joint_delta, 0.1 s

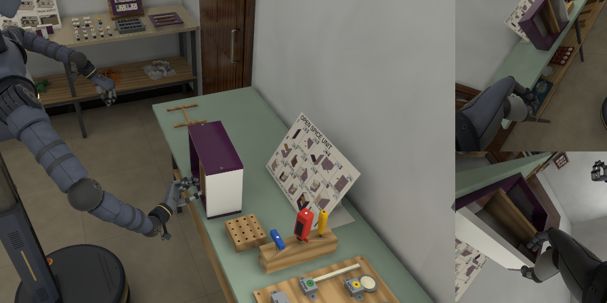R joints 31 57 -87 66 -117 -68 88, 554 -392 1038, 95 -17 26, 18 98 0, 42, tips 15 18 124, 23 75 125, 6 76 125, -10 40 66, -21 39 60. L joints 14 76 -40 130 51 -45 19, 396 252 1083, 0 0 -100, -82 58 0, 0, tips 14 -43 123, 24 -50 125, 6 -51 126, -10 -41 61, -21 -40 55. Torso joints 926. Base. Camera 149 -1413 2086, 36 69 -63, 89 -45 1

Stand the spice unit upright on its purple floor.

R522487501472492513525501t500500500i500500500m500500500r500501500l501500500 L499501500501499501501500t501500500i499502499m500502499r500500500l500500500 B500500500
